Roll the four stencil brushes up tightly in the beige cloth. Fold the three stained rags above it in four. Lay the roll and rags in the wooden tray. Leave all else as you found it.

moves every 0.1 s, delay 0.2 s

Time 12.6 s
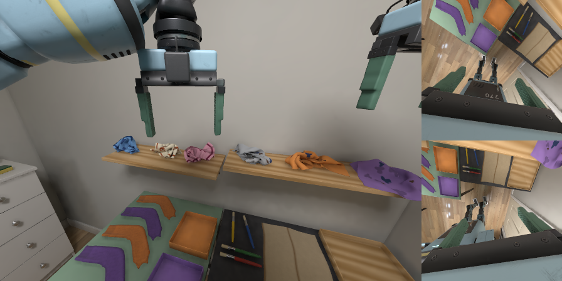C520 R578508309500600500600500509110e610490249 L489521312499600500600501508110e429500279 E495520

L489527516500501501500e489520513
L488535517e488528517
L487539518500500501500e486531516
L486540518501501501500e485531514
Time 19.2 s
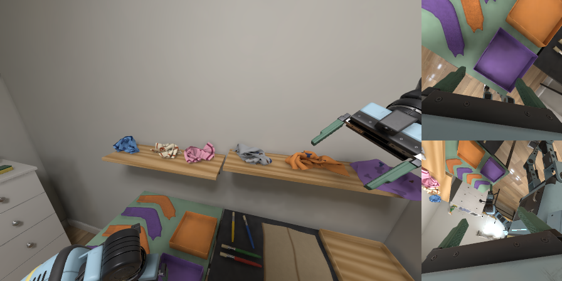C520 R569539317424566499539543418110e635517247 L453635314498597525600500508110e387602266 E495520

R507516514487522506500
R507517515486523507500e508516493
R507518515484524508500e508517494
R507518515483525510500e508518494
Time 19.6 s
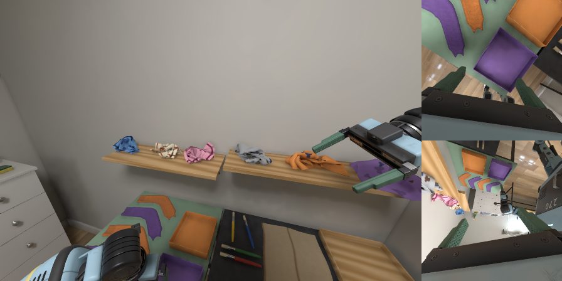C520 R572545323421560512506527404110e638523244 L453635314498597526600500508110e387602266 E495520

R505518515483525511500e508519494
R504520515482524512500e507521496
R502520515481524514500e507523496
R500521515481523516500e506523498
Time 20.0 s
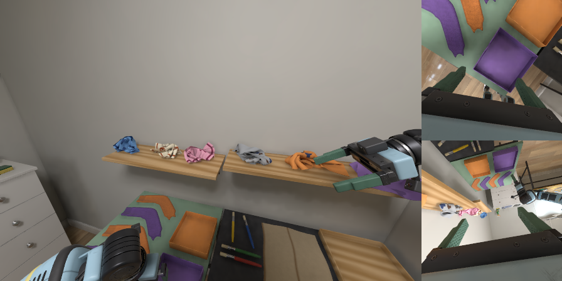C520 R575553329419552528468500405110e642531241 L453635314497597526600500508110e387602266 E495520

R497519514481522517500e505521498
R495520513480521518500e504523501
R492518513480520519500e503522502
R490517512480519521500e502520501
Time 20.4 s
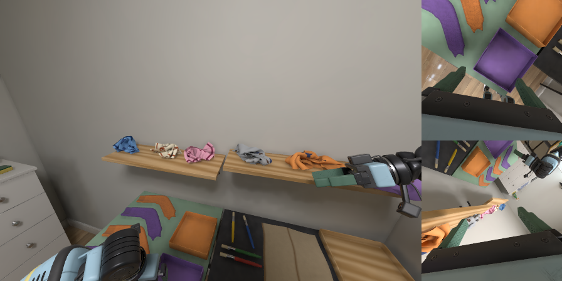C520 R574562335419542541443463427110e644540240 L453635313498597526600500508110e387602265 E495520

R488518511480517522500e502521504
R485514510480516522500e501522506
R483514508480514522500
R481512507481513523500
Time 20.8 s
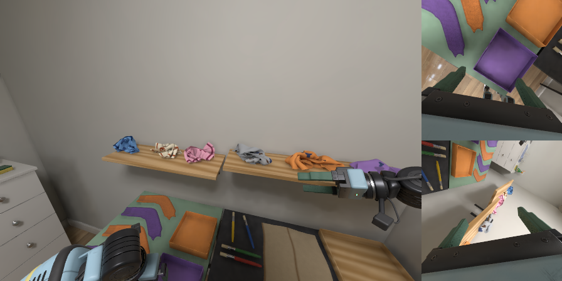C520 R569569341420531552445427459110e645550242 L453635314497597526600500508110e387602266 E495520

R479510505481511523500e498519508
R478507504482509523500e498515509
R477505503483508523500
R477501501484507522500
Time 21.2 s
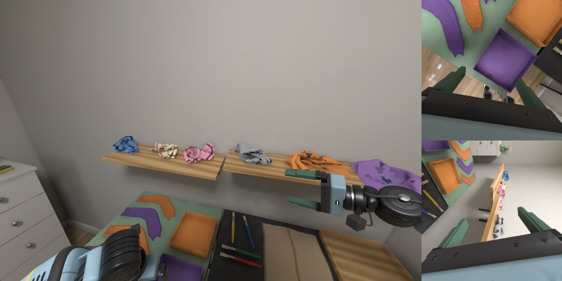C520 R560574342422520559471405492110e645559244 L453635313498597525600500508110e387601265 E495520

R477508500483505521500
R478501499485504521500
R479500498486503520500
R479500497486502518500
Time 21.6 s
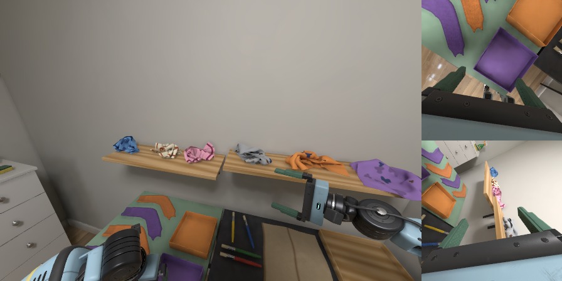C520 R550575344423508563504402518110e643566250 L453635314497597525600500508110e387602266 E495520

R480499496487502517500e495507511
R482498496489501516500e495507510
R484498496490500515500e496507509
R485498496490500513500e496506509
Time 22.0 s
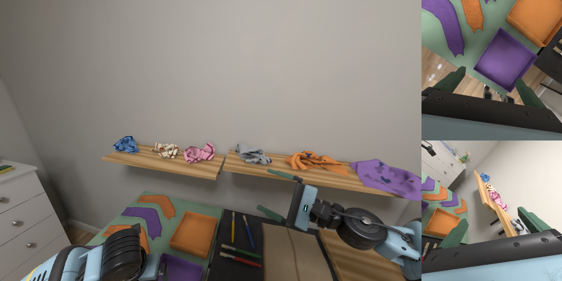C520 R540575342424498565534414538110e641571256 L453635314497597526600500508110e387602266 E495520

R487498496492500511500e496505508
R489497496493499510500e496503507
R491498496494499509500e497503505
R493499497496500507500e497503504
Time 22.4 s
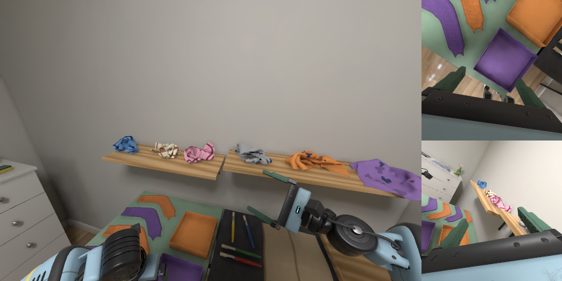C520 R535574340424493565547425547110e639573258 L453635314497597526600500508110e387602265 E495520

R494499498497500505500
R496499499498499503500
hold
hold
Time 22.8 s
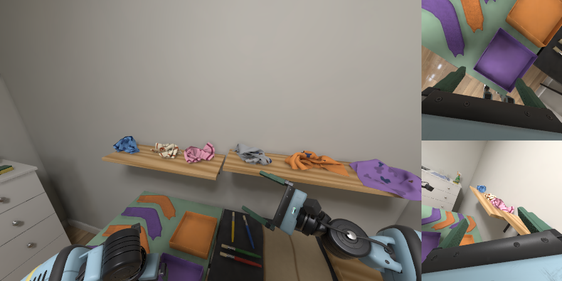C520 R532573339424490565553433552110e638574261 L453635314497597526600500508110e387602266 E495520

hold
R500500500499500500500
R500499502499501502500
R501498505498503504500
R502497509495505507500
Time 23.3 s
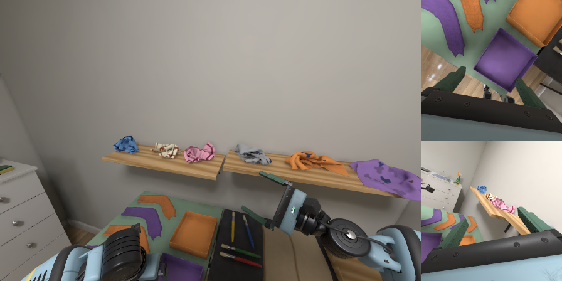C520 R532573339424490565554434553110e638575261 L453635314497597525600500508110e387602266 E495520

R503497513493507510500
R505498516491509512500
R507502519489511513500
R508507522486513514500e491514511
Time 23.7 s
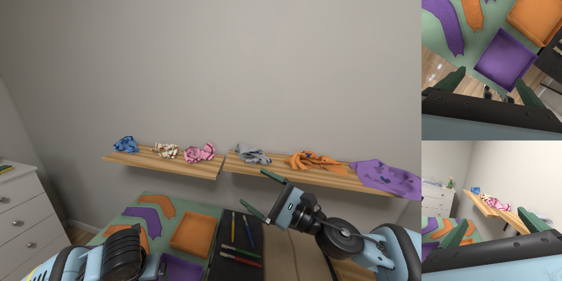C520 R533572345433486573568449552110e636577264 L453635314497597526600500508110e387602266 E495520

R509513523483515515500
R510522522480516514500
R509528518478516513500
R507539514475516511500e484517513
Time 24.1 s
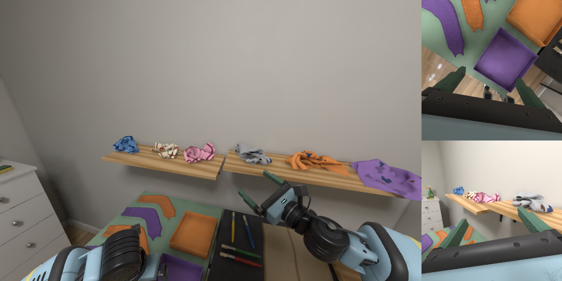C520 R537576353450492586585474546110e633581267 L453635313497597525600500508110e387602265 E495520

R505546507472516509500e482519513
R502551499470515506500e481517513
R498554490469513503500
R495555481468511501500
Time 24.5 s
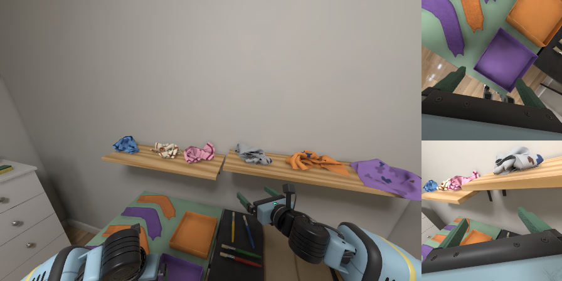C520 R539597357473527593596506526110e624590274 L453635314497597526600500508110e387602265 E495520

R492553473468509499500
R491547467469506496500e480514511
R491540463470503495500e481513509
R492534460472501494500e482511509
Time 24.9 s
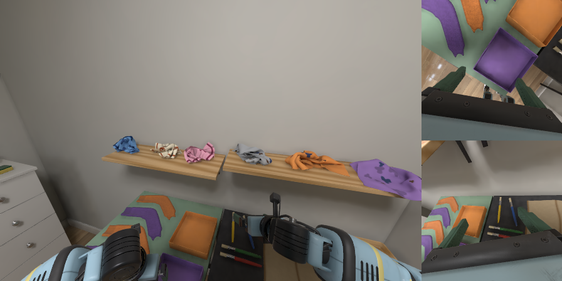C520 R537617349484562577599512510110e618594279 L453635314497597525600500508110e387602266 E495520

R492527460475499493500e483509508
R494520463479498494500e485508507
R495514468482498494500e488506505
R497510474485498495500e489506504
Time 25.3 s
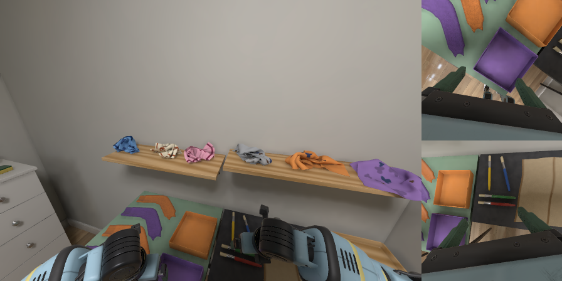C520 R534630332492588546600506506110e610599282 L453635314497597526600500508110e387602266 E495520

R498504481489498496500
R499505487493498498500
R499501494497499499500
hold
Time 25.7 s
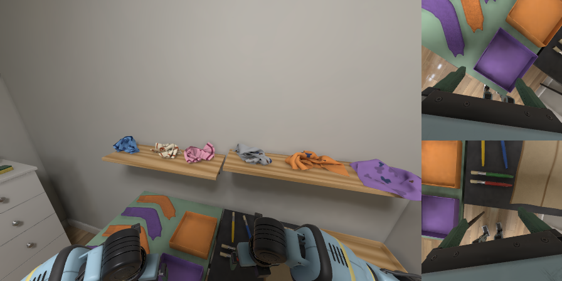C520 R532634321497596528600500508110e606601284 L453635314497597525600500508110e387602266 E495520

hold
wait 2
B501498498
B503496495
R501501501 B505495492
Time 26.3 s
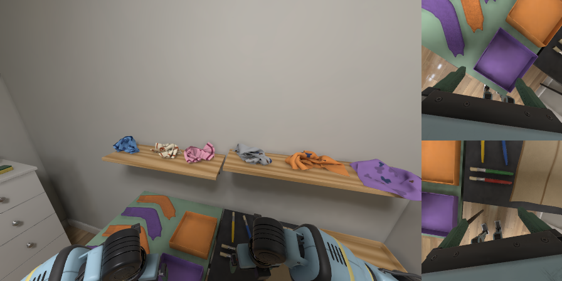C520 R532634320498596526600500509110e605602284 L453635314497597526600500508110e387602266 E495520

B507494491
B507494490
B506494491
B506494491
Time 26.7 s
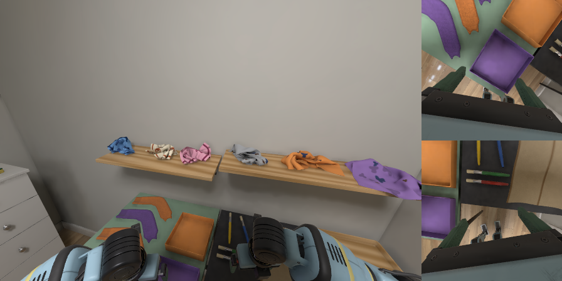C520 R532635320498596526600500508110e605602284 L453635314497597526600500508110e387602266 E495520

B505495493
B503497495
hold
hold
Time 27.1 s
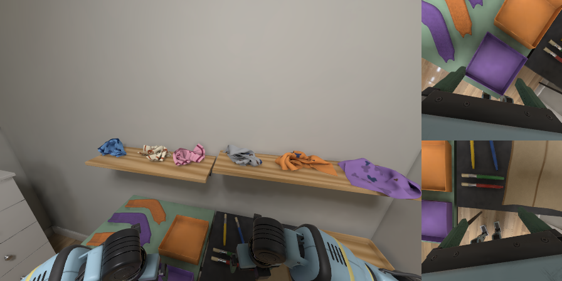C520 R532635320498596526600500508110e605602284 L453635314497597525600500508110e387602266 E495520

hold
hold
hold
hold
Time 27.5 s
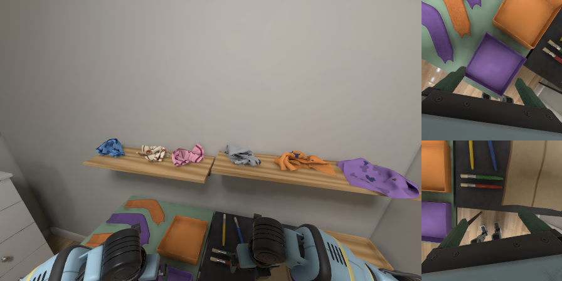C520 R532635320498596526600500508110e605602284 L453635314497597526600500508110e387602266 E495520

hold
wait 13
E501505
E506526
E513554
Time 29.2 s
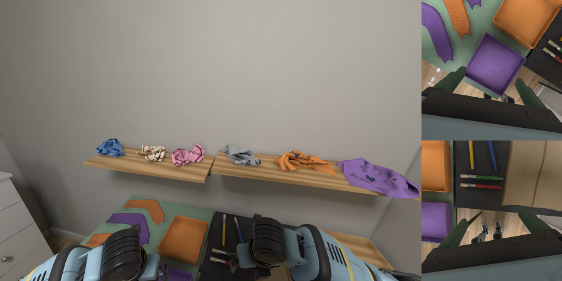C520 R532635320498596526600500508110e605602284 L453635314497597526600500508110e387602266 E495520

E519576
E520578
E515558
hold
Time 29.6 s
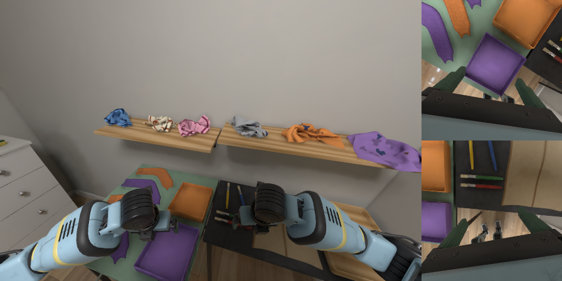C533 R538629319499596526600500503110e608596279 L458630317499597526600500503110e389596273 E498533

hold
hold
hold
hold
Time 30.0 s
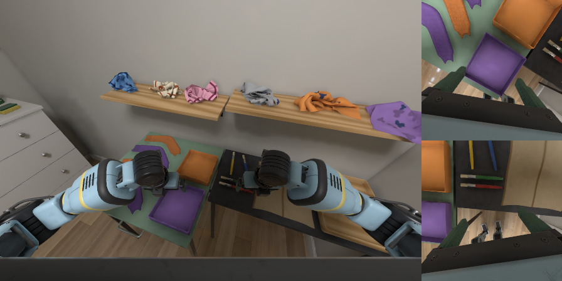C542 R541626319500596526600500499110e610593276 L461627320500597526600500499110e391593279 E500542

hold
R504502502504500500500
R509505504508500500500
R515508506512500500500
R519510508515500500500
R520510509517500500500
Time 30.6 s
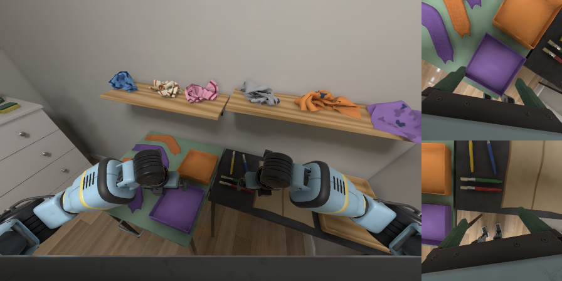C542 R544627321500594534600500499110e615593272 L461627320500597526600500499110e391593279 E500542

R520510509517500499500
R520510508517500499500
R520509508517500500500
R516507506514499500500
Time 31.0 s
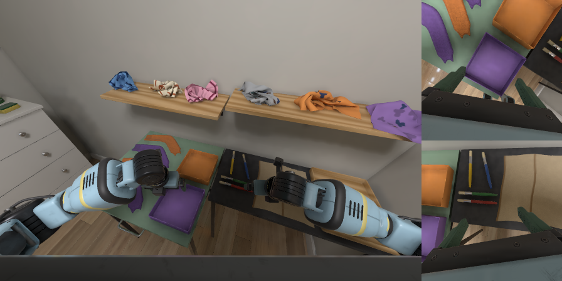C542 R551631324501585553600500499110e622593264 L461627320500597526600500499110e391593279 E500542

R511505504510499500500
R506502502505500500500
hold
hold
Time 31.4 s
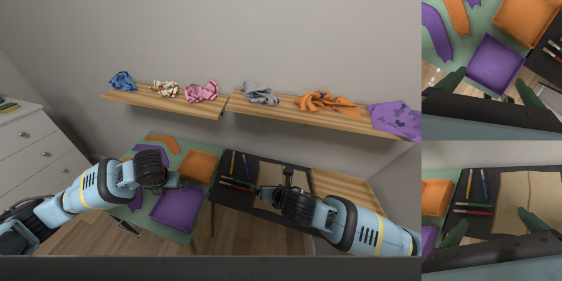C542 R558634327500572570600500499110e627592254 L461627320500597526600500499110e391593279 E500542

hold
hold
Re495512491
Re491521484
R500501500e489523482
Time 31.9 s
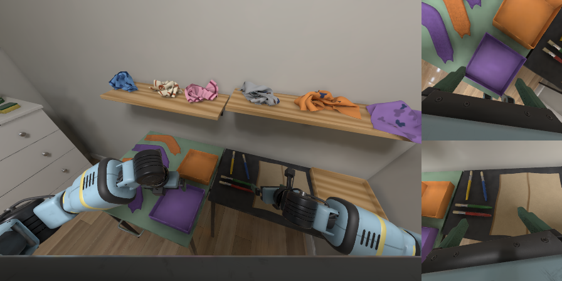C542 R559634327500571571600500499110e628591254 L461627320500597526600500499110e391593279 E500542

R500500500501500500500e488523482
Re486523481
Re483524481
Re480523480
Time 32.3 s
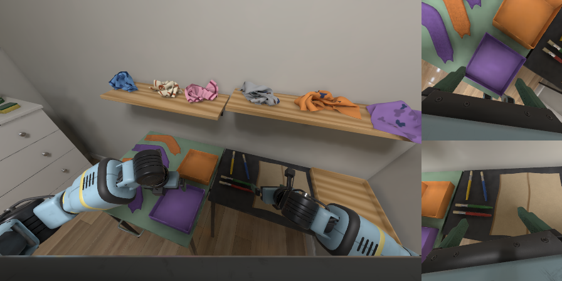C542 R559635326500571571600500499110e624601246 L461627320500597526600500499110e391593279 E500542

R499501500e478524480
Re475524480
Re472524480
Re470522480
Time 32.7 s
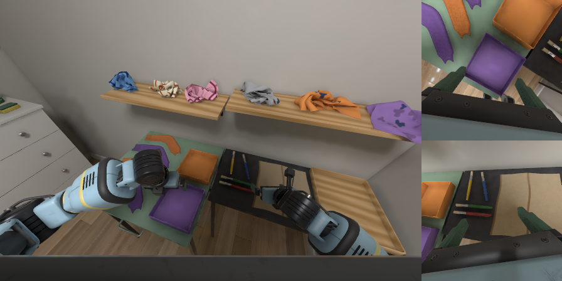C542 R558635327500571571600500499110e613614236 L461627320500597526600500499110e391593279 E500542

Re467521481
Re470517484
R500501499
hold
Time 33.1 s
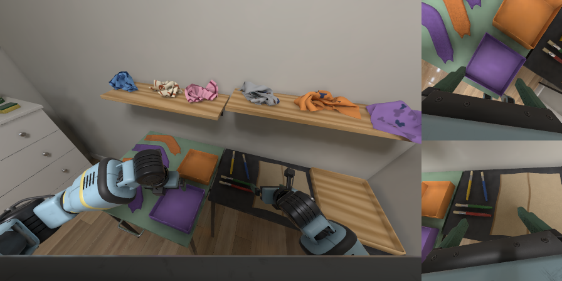C542 R558635327500571571600501499110e602621230 L461627321500597526600500499110e391593279 E500542

hold
hold
hold
B500499498
B498494491
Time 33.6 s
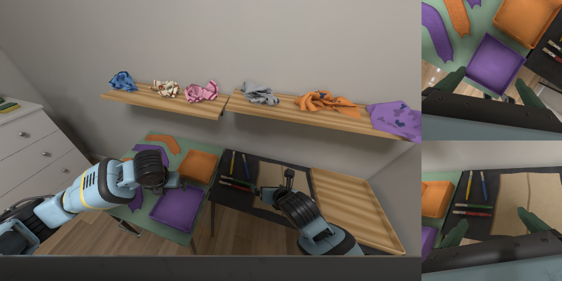C542 R558635327500571571600500499110e599623227 L461627321500597526600500499110e391593279 E500542

B496487481
B493480471
B491475462
R502500500 B490471456
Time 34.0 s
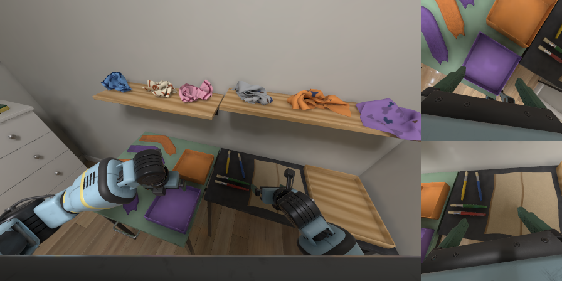C542 R559635327501571571600500499110e598623229 L462627321500597526600500499110e390593278 E500542

B489468452
B489467452
B489468452
B490471456
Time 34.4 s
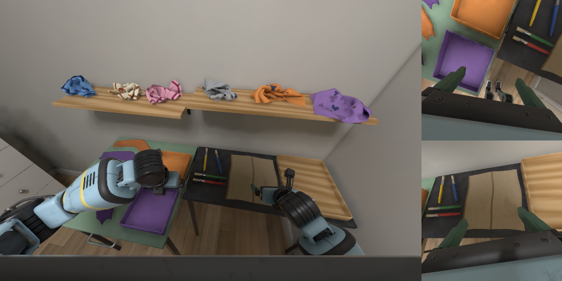C542 R559635327501571571600500499110e597623230 L461627321500597526600500499110e389593277 E500542

B492476463
B494481471
B496487481
B498494491
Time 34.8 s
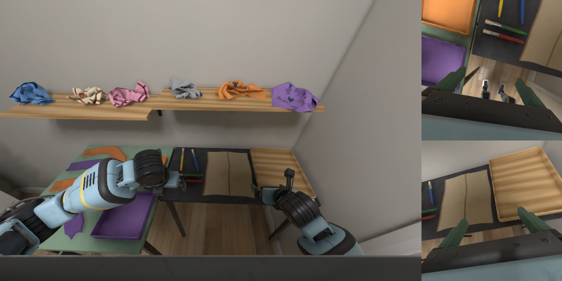C542 R558635327500571571600501499110e597623229 L461627321500597526600501499110e389593278 E500542

B506499498
B520501500
B535501500
B547500500
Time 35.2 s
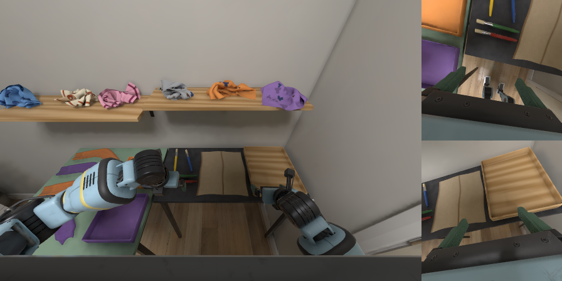C542 R559634328500570571600500499110e599623228 L461626321500597526600501499110e392593279 E500542

B554499500
B555499500
B550500500
B540500500
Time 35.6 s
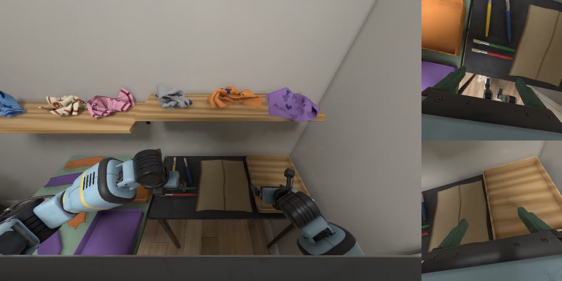C542 R559635327500571571600500499110e598623224 L461627321500597526600500499110e391593275 E500542

B526500500
B510500500
hold
hold
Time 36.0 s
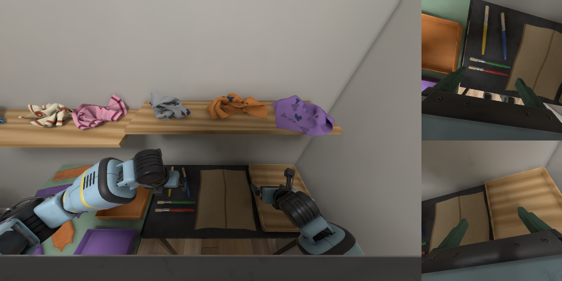C542 R559635327501571570600500499110e599623226 L461627320500597525600500499110e391593277 E500542

hold
hold
hold
hold
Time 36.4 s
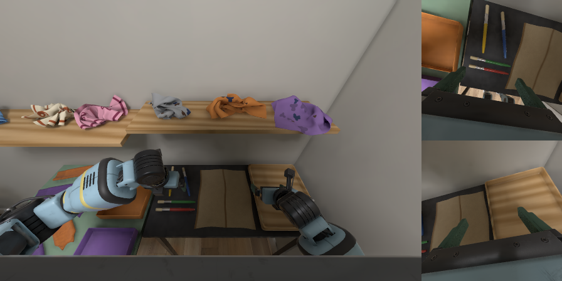C542 R559635327500571571600500499110e599623228 L461627321500597526600500499110e391593279 E500542

hold
hold
hold
L500502500499503500462
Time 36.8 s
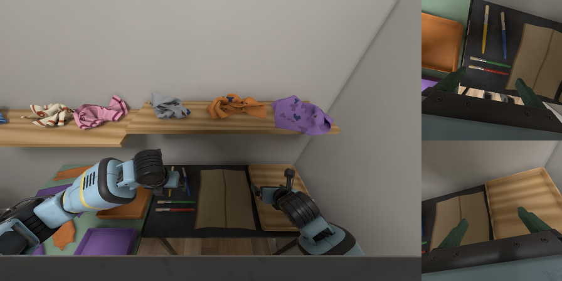C542 R559635327500571571600500499110e599623228 L461627321500597526600500499110e391593279 E500542

L500504500499507501500
L500507501499511502500
L500509501498514502500
L500510501497516502500
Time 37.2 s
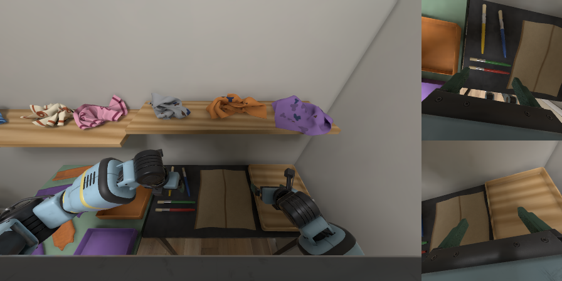C542 R559635327500571571600500499110e599623228 L461628321501597525600501492088e391593279 E500542

L500510501498516502500
L500510501498515502500
L500510500498516502500
L500509501498516501500
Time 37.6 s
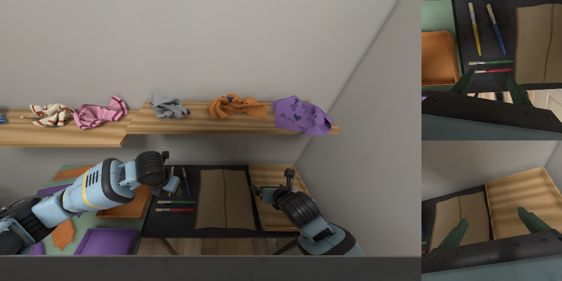C542 R559635327500571571600500499110e599623228 L461633321503598521594504466072e390592279 E500542

L500509501498515502500
L500510501498515502500
L500510501497516502500
L500509500497516502500
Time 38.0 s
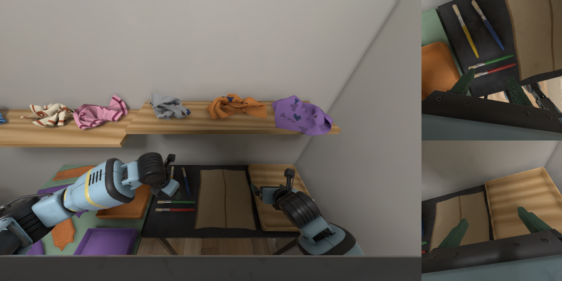C542 R559635327501571571600500499110e599623228 L461637321504598517585506447072e389591279 E500542

L500509500498515502500
L500510501498515502500
L500510501498516502500
L500509501498516502500
